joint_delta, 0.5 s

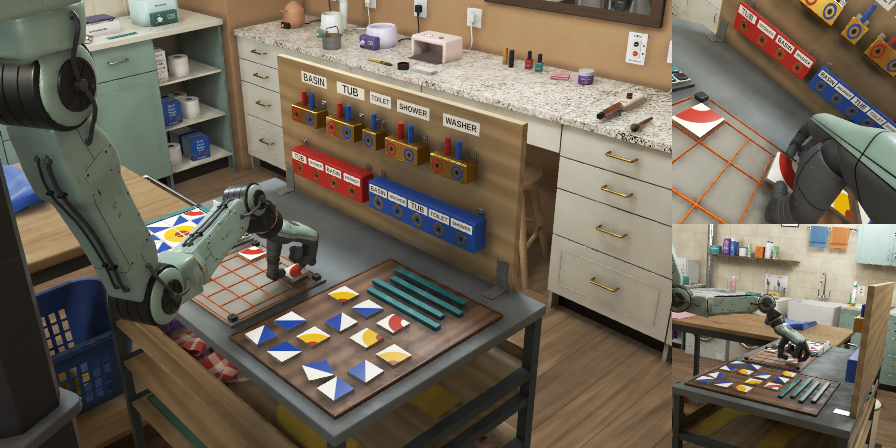R joints -7 13 84 -16 -63 29, 680 39 25, 3 2 -100, 94 -33 2, 26, tips 22 25 129, 22 86 131, 8 54 76, -14 52 67. Torso joints 767. Base. Camera -563 -786 893, 78 44 -45, 48 -88 -4

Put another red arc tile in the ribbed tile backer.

R501499496504504500485t500509497i501491497m500500500r500500500 B500500500
